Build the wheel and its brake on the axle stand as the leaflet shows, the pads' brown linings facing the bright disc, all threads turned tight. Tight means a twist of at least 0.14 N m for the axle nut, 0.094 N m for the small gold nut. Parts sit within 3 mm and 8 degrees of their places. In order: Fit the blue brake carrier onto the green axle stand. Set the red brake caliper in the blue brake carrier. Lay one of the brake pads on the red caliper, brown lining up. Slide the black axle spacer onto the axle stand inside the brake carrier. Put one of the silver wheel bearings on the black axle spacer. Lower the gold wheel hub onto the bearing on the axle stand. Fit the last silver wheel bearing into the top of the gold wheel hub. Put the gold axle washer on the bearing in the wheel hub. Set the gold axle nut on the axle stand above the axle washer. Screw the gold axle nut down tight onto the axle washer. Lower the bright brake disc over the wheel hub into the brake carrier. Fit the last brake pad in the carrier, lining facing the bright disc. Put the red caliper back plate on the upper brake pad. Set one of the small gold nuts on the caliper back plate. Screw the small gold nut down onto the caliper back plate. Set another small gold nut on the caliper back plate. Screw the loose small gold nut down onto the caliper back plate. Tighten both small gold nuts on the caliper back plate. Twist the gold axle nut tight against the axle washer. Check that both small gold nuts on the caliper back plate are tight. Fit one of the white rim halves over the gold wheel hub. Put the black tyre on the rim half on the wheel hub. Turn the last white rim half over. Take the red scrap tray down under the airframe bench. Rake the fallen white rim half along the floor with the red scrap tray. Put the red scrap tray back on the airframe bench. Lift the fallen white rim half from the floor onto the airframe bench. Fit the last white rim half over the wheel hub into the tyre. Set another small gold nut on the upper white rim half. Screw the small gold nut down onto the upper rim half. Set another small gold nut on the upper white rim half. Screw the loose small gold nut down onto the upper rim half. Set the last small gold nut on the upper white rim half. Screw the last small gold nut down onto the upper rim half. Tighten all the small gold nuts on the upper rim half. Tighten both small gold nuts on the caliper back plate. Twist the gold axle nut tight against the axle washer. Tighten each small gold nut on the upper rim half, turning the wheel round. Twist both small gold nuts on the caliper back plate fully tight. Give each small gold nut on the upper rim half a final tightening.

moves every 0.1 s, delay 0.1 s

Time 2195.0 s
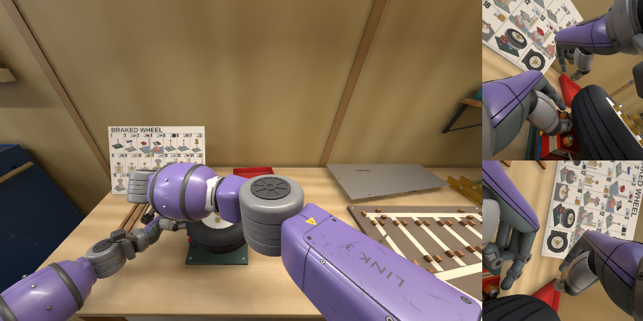C535 R461598356566564539437519575008t515531624i515563626m507543574r490541566e513547292 L463608333598518513514494401008t515470624i515437625m507457574r490460566e393579237 E500534

Lt499496500i500505500
L500500500i500505500
Lt499500500i500501500
Lt501496498i501505498
Lt501491497i501509497m500500497r500500497
Lt501490497i502510496
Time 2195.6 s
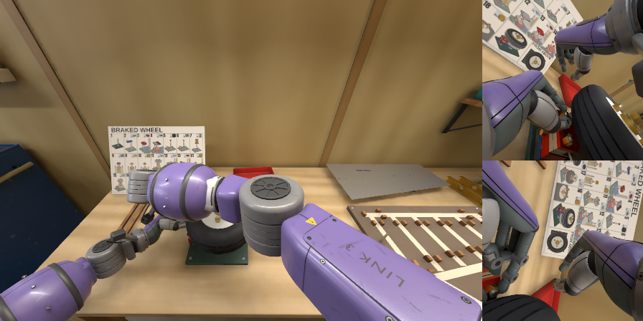C535 R461598356566564539437519575008t515531624i515563626m507543574r490541566e513547292 L463608333598518513514494401003t515467624i516441626m507457574r490460566e393579237 E500534

Lt501489497i502511496m500500497r500500497
Lt502485495i503515494m500500497r500500497
Lt501484494i502516493m500500497e502503498
L500500500500503500500t501483494i502517493m500500497r500499497
L500500501500507500500m500500497r500499497
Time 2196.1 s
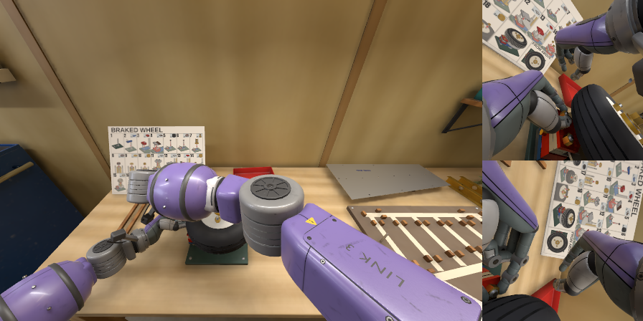C535 R461598356566564539437519575008t515531624i515563626m507543574r490541566e513547292 L463608333598518513514494401000t515465624i516442625m507457569r490460561e393580236 E500534

L499500502500512500500e505503513
L500500503500516500500m500500497r500499497
L500500504500519500500
L500500504500520500500
L500500503500518500500t502483494i503516494m500499498r500499499
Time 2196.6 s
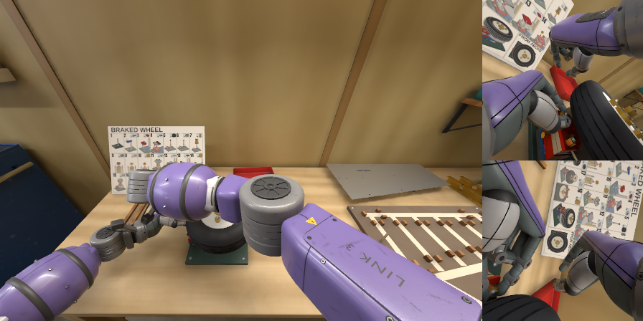C535 R461598356566564539437519575008t515531624i515563626m507543574r490541566e513547292 L463608333598517490491494401001t515465624i516443625m507456565r490458556e396581244 E500534

L500500502500515500500
L500500501500509500500
R500500499
hold
hold
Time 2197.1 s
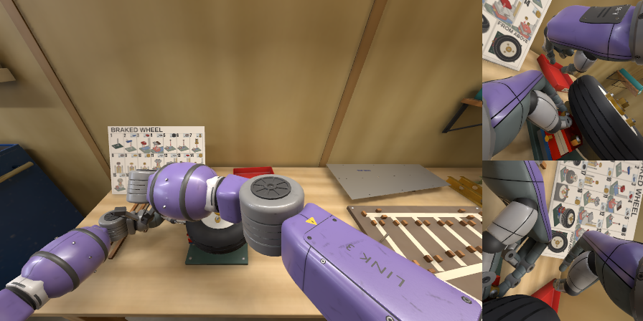C535 R461598356566564539437519575008t515531624i515563626m507543574r490541566e513547292 L462608334594517470471494404003t516466624i516443625m507455563r490457555e401580254 E500534

L501499499500498500500t502477491i504520492
L500499498500494500500t502475490i504522491
L500499497500490500500t501479492i497518492m500499499
L499499497501486500500t501487495i494509496
L498505497500484501500t505484494i502510496
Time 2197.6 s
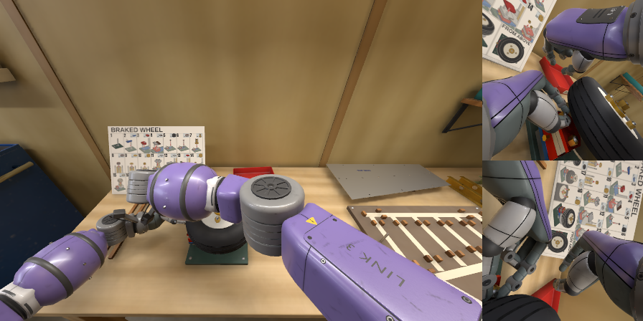C535 R461598356566564539437518576008t515531624i515563625m507543574r490541566e513547292 L463607333596517478478494403000t513464624i517446624m507455563r490457555e399580250 E500534

L498506497499483501500t501484494i502513495
L498506497499482500500t501482493i502516493
L499506496500481500500t502479491i503519491m500500501
L499506496500482501500t503477490i504521489
R500500501 L499506497499484501500
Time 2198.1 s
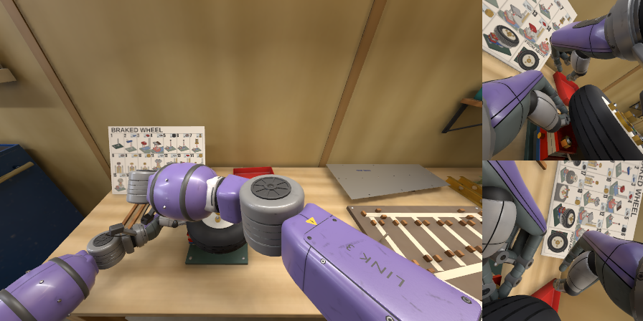C535 R461598356566564539437518575008t515531624i515563625m507543574r490541566e513547292 L463606333598517508508495400000t516461623i516446624m507455562r490457555e395582237 E500534

L500506497499486501500
L500506497499488500500
L500507499499490500500t503477490i503518491
L500507499499493500500
L500507500499496501500
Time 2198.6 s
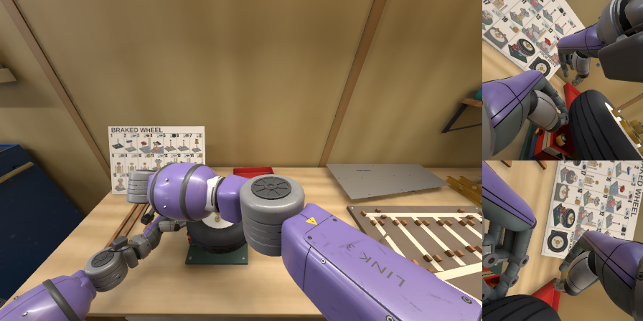C535 R461598356566564539437518575008t515531624i515563625m507543574r490541566e513547292 L462606333594517529531495405000t515460623i518451622m507454563r490457555e395583230 E500534

Lt504477490i504519490
Lt504476490
Li504519490
Lt503482493i503515493
L499505500t501494498i501505498
L499501500t500501500i500499500
Lt500501500
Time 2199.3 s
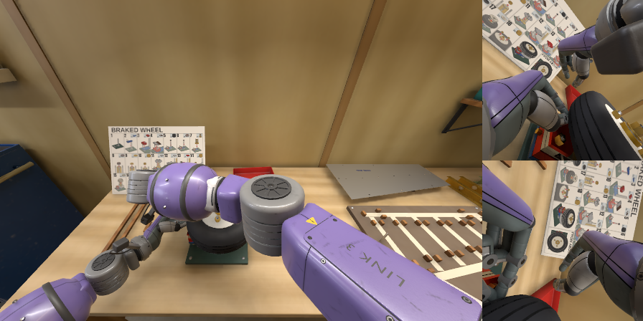C535 R461598356566564539437518575008t515531624i515563625m507543574r490541566e513547292 L462606333593517532533495406000t514461623i517451623m507454563r490457555e395582229 E500534

L499501500t500502500i499498500
L496501499t500502500i499497500
L491500497t501506500i499492501m500501502r500501502
L488500496t502510500i498486501m500500502r500501505
L488499496t502509501i499487502m500501504r500503506
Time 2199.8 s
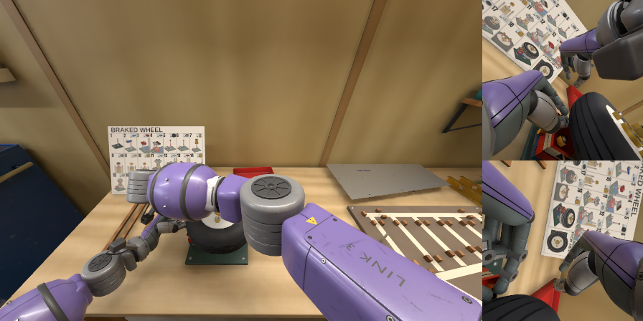C535 R461598356566564539437519575008t515531624i515563625m507543574r490541566e513547292 L461606332593518532534494406000t513465623i517447623m507455564r490457556e393581228 E500534

L493499497t501505501i499492501m499501507r500502506
L497500499r500501505
Lm500499504r500500504
Lm500500502
L500500501500501500500t500498500i500501500m500501503
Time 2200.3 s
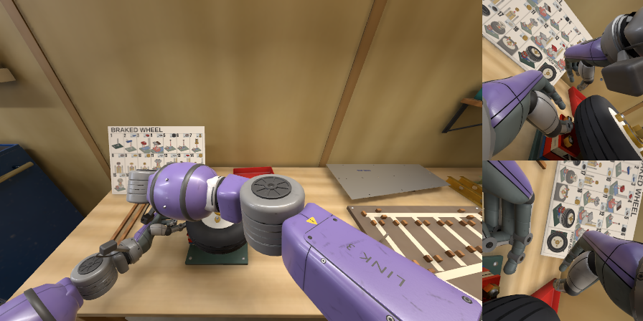C535 R461598356566564539437518575008t515531624i515563625m507543574r490541566e513547292 L457605331593518532534494406014t515473624i515434625m506456571r490460565e393580225 E500534

L501502503500506500500t500496500i500502500m500501502
L502503505501512500500t501492498i501506498m500500499r500500498
L503504507501516500500t500499500i499500500m500500501r501500500
L504504507501516500500t500496499i500504499m500499500r500500499
L506503505501512500500t500493498i501507498m500500497r500499498
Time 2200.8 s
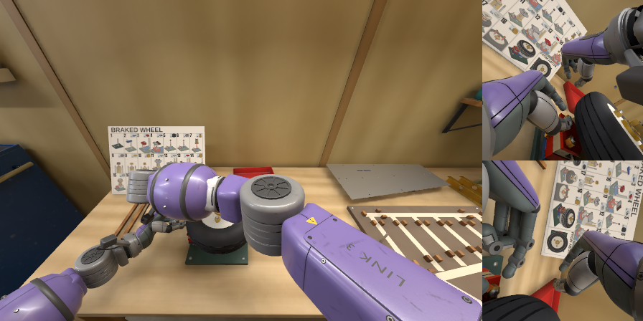C535 R461598356566564539437519575008t515531624i515563625m507543574r490541566e513547292 L458606332597517519520495402006t516467623i516437624m506457573r490460565e394582230 E500534

L508503502500507500500t500502501i500498501m500500501r500500501
L509502501500504501500t500506502i499495502
L508502501m500500502
L505501501500501500500m500500501
hold
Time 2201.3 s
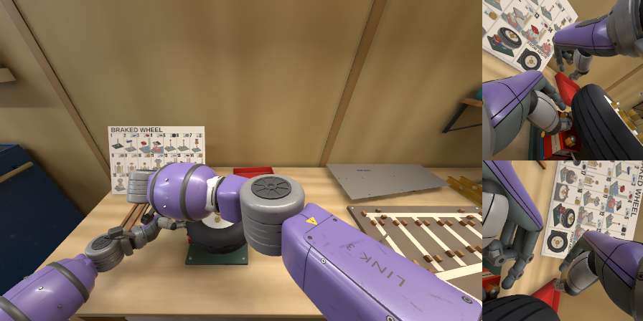C535 R461598356566564539437519575008t515531624i515563625m507543574r490541566e513547292 L462608333598518506507496400009t515470625i515435626m506457574r490460566e397583236 E500534

hold
hold
Lt500493500i501506500
L500500499
Lt500493500i501506500
Lt499499499i500506500
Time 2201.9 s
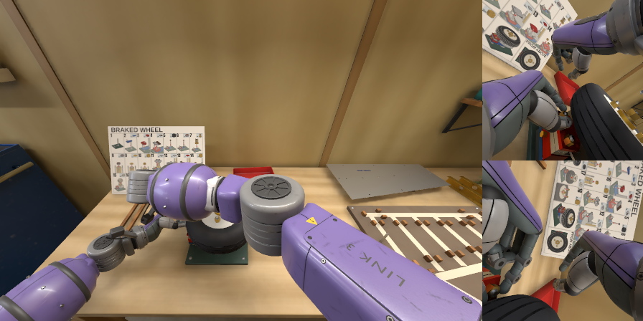C535 R461598356566564539437519575008t515531624i515563625m507543574r490541566e513547292 L463608333598518505506496400003t515466625i516440626m507457574r490460566e397583237 E500534

Lt500495499i500504499
Lt501490497i501509497m500500498r500500498
Lt501484495i502513495m500500497r500500497
Lt502484494i503514494m500500497r500500497
Lt502483494i503515494m500500497r500500497
Lm500500497r500500497
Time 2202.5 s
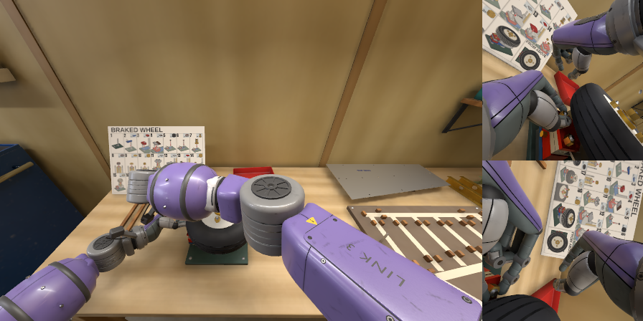C535 R461598356566564539437519575008t515531624i515563625m507543574r490541566e513547292 L463608333598518506506496400000t515464625i516442626m507457572r490460563e397583237 E500534

Lm500500497r500500497
Lm500500497r500500497
hold
Lm500500497r500499498
hold
Lt502481493i502518493m500500497r500499499
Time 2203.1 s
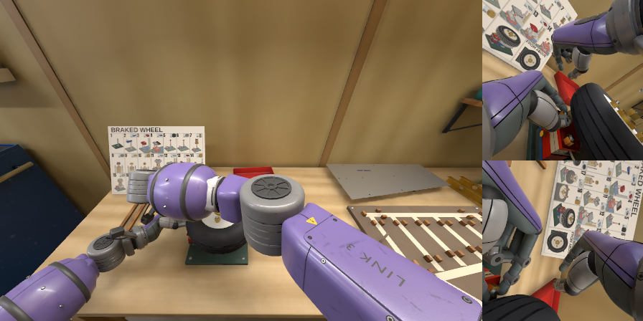C535 R461598356566564539437519575008t515531624i515563625m507543574r490541566e513547292 L463608333598518506506496400000t515464624i517442625m507456566r490459558e397583237 E500534

L500499500500501500500t503471488i504527488m500499498r500499499
L500499501500503500500t504468485i506530485
L500500501500505500500m500499499r500499499
L500500502500508500500
L500500502500511500500
L500500502500513500500
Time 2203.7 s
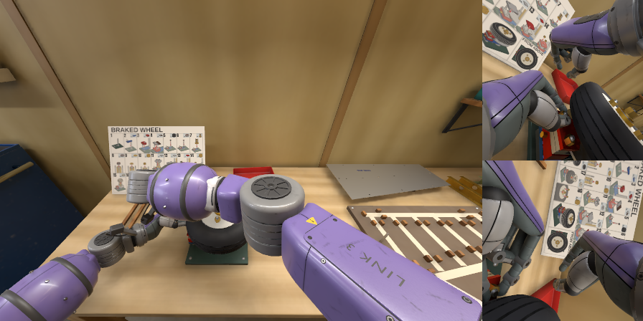C535 R461598356566564539437519575008t515531624i515563625m507543574r490541566e513547292 L463608333598518499499496400000t515464624i516442625m507455563r490458556e397583240 E500534

L500500503500515500500
L500500503500516500500
L500500503500516500500
L501500503500515500500
L501500502500514500500
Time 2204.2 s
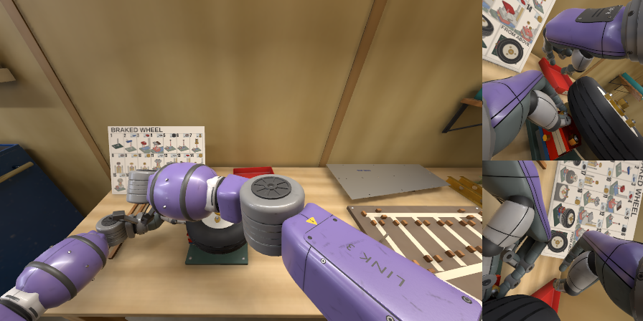C535 R461598356566564539437519575008t515531624i515563625m507543574r490541566e513547292 L463608333595517473474496404000t515464624i516442625m507455563r490457556e402583252 E500534

L501499502500513500500
L501500502500512500500
L500500501500510500500
L500500501500506500500
hold
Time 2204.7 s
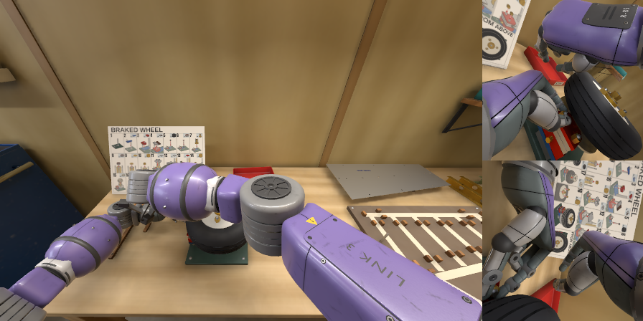C535 R461598356566564539437519575008t515531624i515563625m507543574r490541566e513547292 L463608333587517453453496412000t515464624i516442625m507455563r490457556e408581264 E500534

hold
L500499500500502500500
L500499500500505500500
L500500501500508500500
L501500502500510500500
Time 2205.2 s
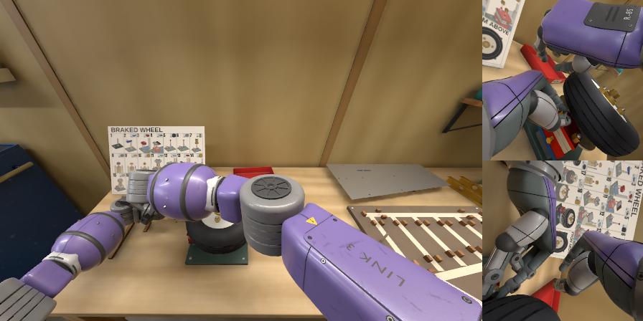C535 R461598356566564539437519575008t515531624i515563625m507543574r490541566e513547292 L463608333584517449449496414000t515464624i516442625m507455563r490457556e410580267 E500534

L501500501500509500500
L500500501500507500500
hold
hold
hold
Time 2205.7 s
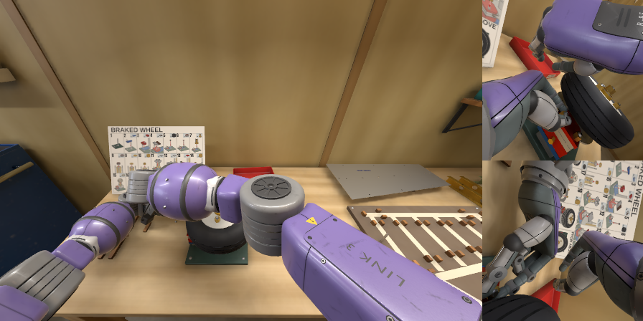C535 R461598356566564539437519575008t515531624i515563625m507543574r490541566e513547292 L463608334577517439438496421000t515464625i516442625m507455563r490457556e416577276 E500534

hold
L500499500500502500500
L500499500500504500500
L500500501500506500500
L500500501500506500500
L500500501500506500500
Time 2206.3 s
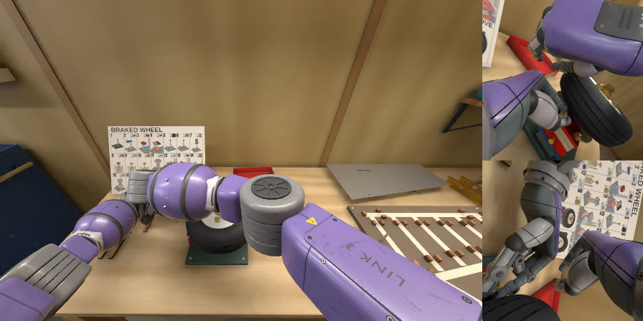C535 R461598356566564539437519575008t515531624i515563625m507543574r490541566e513547292 L463608334575517435435496424000t515464625i516442625m507455563r490457556e419575279 E500534

L500499501500505500500
L500499500
hold
hold
Lt503476490i504523490
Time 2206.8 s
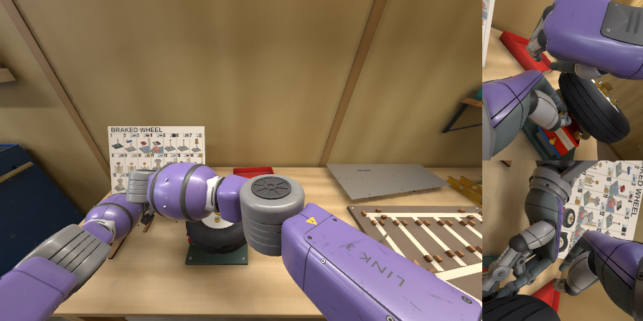C535 R461598356566564539437519575008t515531624i515563625m507543574r490541566e513547292 L463608334571517431431496428000t515464625i516442625m507455563r490457556e425572285 E500534

Lt501491497i501508497
Lt500501500i499500500
Lt500501500i499499500
Lt500501500i500499500
Lt500502500i500499500
Lt500506499i499496499m500500502r500501501
Lt500505499i499495499m500499504r500501505
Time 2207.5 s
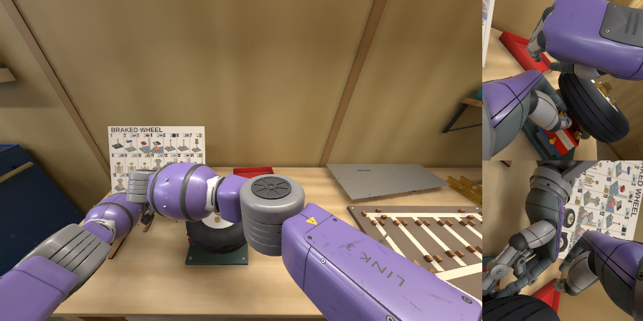C535 R461598356566564539437519575008t515531624i515563625m507543574r490541566e513547292 L463608334570517431430496428006t515467625i515439626m507455563r490457556e425571285 E500534

Lt500502500m500501507r500501505
Li500499500m499500504r500501506
Li500501500m500502505r500501505
Lm500501504
Lr500500502
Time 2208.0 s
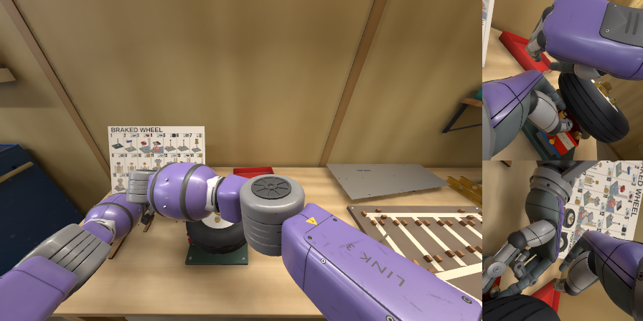C535 R461598356566564539437519575008t515531624i515563625m507543574r490541566e513547292 L463608334570517431430496428010t515470625i515435625m507457571r490460564e425571285 E500534

Li500501500m500500502
hold
hold
L500500500500498500500t500498499
L500500500500496501500t501493498i501504499m499500500r500500499
L499501499500492501500t500499500i500501500m499499501r500500501
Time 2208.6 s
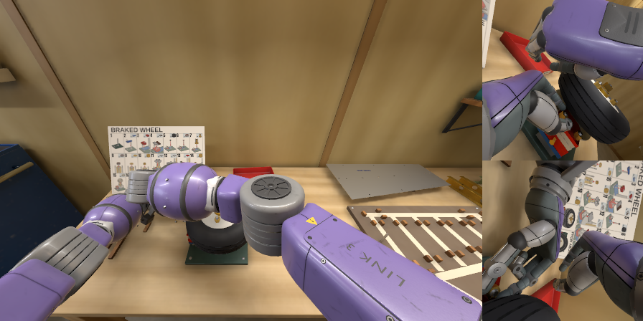C535 R461598356566564539437519575008t515531624i515563625m507543574r490541566e513547292 L463608334571517432432496427008t515469624i515436625m507457574r490459566e424572284 E500534

L498500498500487500500t500499500i500502500m500499500r500500501e469515466
L498500497500483499500t500494499i500506499m500500498r500500499
L498500497500480500500t501487496i502512496m500500497r500500497
L498501497500477500500t500502501i500498501m500500501r500501500
L499500496500475500500t499504501r500500502
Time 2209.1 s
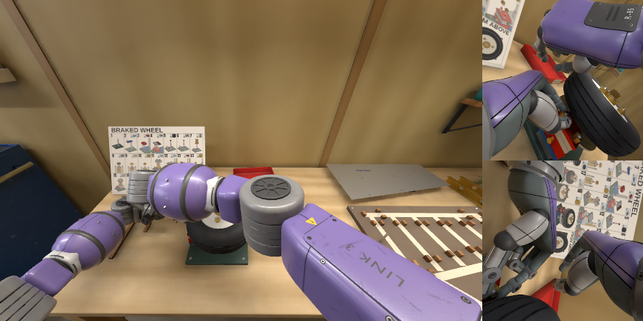C535 R461598356566564539437519575008t515531624i515563625m507543574r490541566e513547292 L463608334587518453453496412002t516465623i516441624m506456572r490460564e410580267 E500534

L499500496500474499500t499505501i499496501e475506452
L500499496500475499500e480503456
L500499496500477500500t500501500
L500499496500479500500t500499500i500501500
L500500497500481500500
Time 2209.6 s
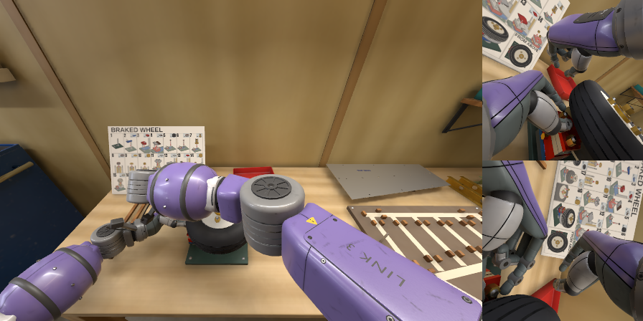C535 R461598356566564539437519575008t515531624i515563625m507543574r490541566e513547292 L463608333598518494495496400009t515470625i515437625m506456574r490459566e398582243 E500534

L500500498500484500500
L500500499500489500500
L500500499500493500500
hold
hold
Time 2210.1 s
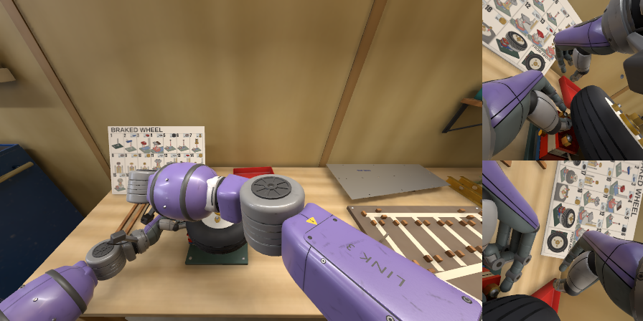C535 R461598356566564539437519575008t515531624i515563625m507543574r490541566e513547292 L463608333597518516517495402007t515469625i516438625m506456574r490459566e396583233 E500534

hold
L501501500
L501502500
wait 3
Lt500494500i500505500
hold
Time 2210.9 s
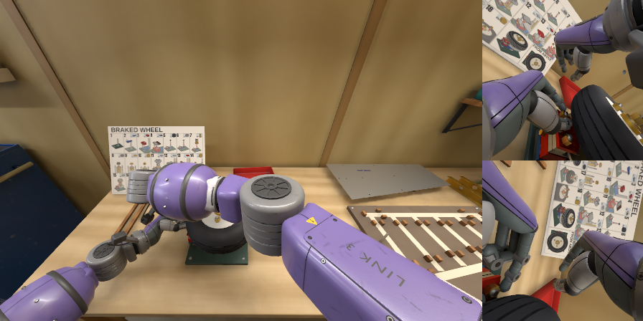C535 R461598356566564539437519575008t515531624i515563625m507543574r490541566e513547292 L463608333597518516517496402007t515469625i516438625m506456574r490459566e396583233 E500534

Lt500494500i501506500
Lt500496498i501504498r500500499
Lt501491496i502509496m500500498r500500498
Lt501485494i502514494m500500497r500500497
Lt500490497i501510497m500500497r500500497
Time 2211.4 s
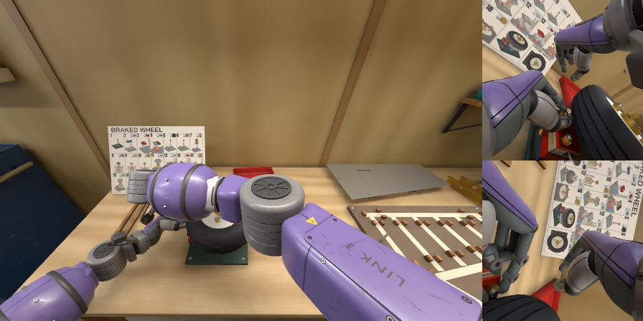C535 R461598356566564539437519575008t515531624i515563625m507543574r490541566e513547292 L463608333597518516517496402002t516466624i516441625m506456574r490459565e396583233 E500534

Lt500489497i501511497m500500497r500500497
Lt501488496i502513496m500500497r500500497
Lt500492498i501508497m500500497r500500497
Lt501490497i502510496m500500497r500500497
L499500501500501500500t502483494i503516493m500500497r500499497
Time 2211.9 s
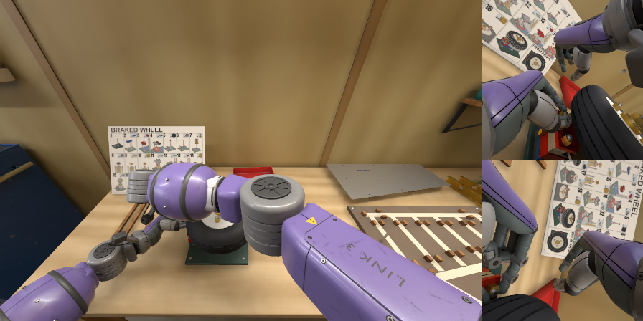C535 R461598356566564539437519575008t515531624i515563625m507543574r490541566e513547292 L463608333597518516517496402002t515465624i516442625m506456569r490459560e396584233 E500534

L499500501500503500500t502477491i504522491m500500497
L498500501500506500500t503474489i505524489m500500497r500499498
L498500501500509500500t503472487i505526487m500500497
L497500502500509500500t503471487i505528486m500499498r499499499
L496499502500507500500
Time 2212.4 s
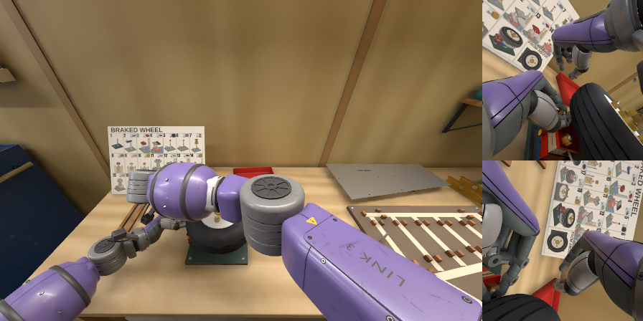C535 R461598356566564539437518575008t515531624i515563625m507543574r490541566e513547292 L464608333598518508509496400000t516463623i516443625m507456564r490458557e397584236 E500534

L495499502500504500500i505526487r500499499
hold
hold
L493500501500500500500
hold
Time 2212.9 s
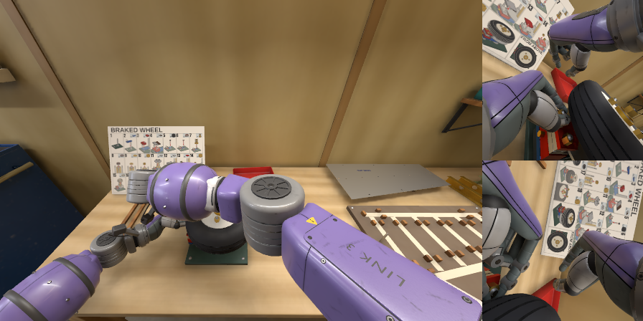C535 R461598356566564539437518575008t515531624i515563625m507543574r490541566e513547292 L464608333598517500501496400000t515462623i516445624m507455563r490457556e397584239 E500534

hold
hold
Lt502486495i502514495
Lt500501500i500501500
L494500502i500499500
Lt500500499i500499499
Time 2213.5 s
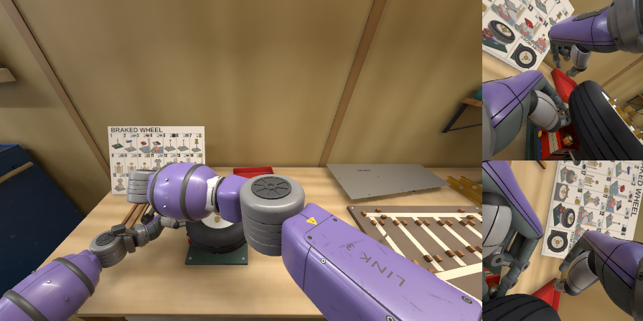C535 R461598356566564539437518575008t515531624i515563625m507543574r490541566e513547292 L464608333598517500501496400001t515464624i516443625m507455563r490457556e397584239 E500534

Lt500500499i500499499
Lt500500499i500499499
Li500499499
Li500499500
L499500500
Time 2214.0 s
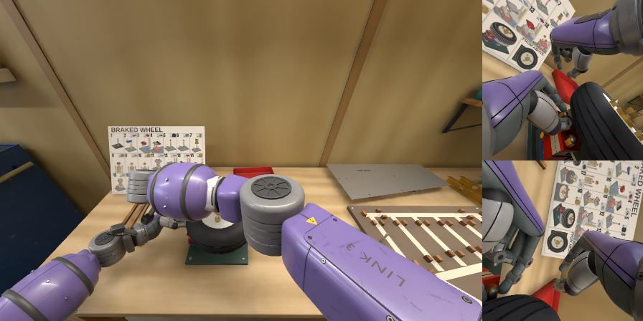C535 R461598356566564539437519575008t515531624i515563625m507543574r490541566e513547292 L463608333598517501501496400006t515468624i516440624m507455563r490457556e397583239 E500534

Lt500501500i499497501m500502511r500503510
hold
Lt500501501
hold
L500500499500499500500r500500501
L500500498500496500500
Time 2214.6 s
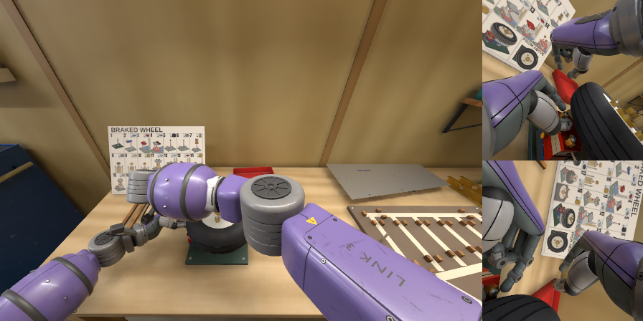C535 R461598356566564539437519575008t515531624i515563625m507543574r490541566e513547292 L463608333598517501501496400008t515470625i515437625m507457574r490460565e397583239 E500534

L500499498500493500500
L500499497500491500500
L500500498500490500500
L501500498500492500500
L501500499500494500500
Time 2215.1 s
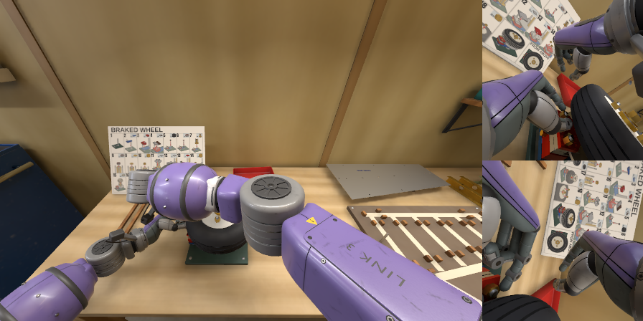C535 R461598356566564539437519575008t515531624i515563625m507543574r490541566e513547292 L462608333598518513514496401008t515470625i515437625m507457574r490460566e396583234 E500534

L500500500
hold
hold
Lt500496499i500502500
Lt500494499i501504500
L500501500t500494500i501504500
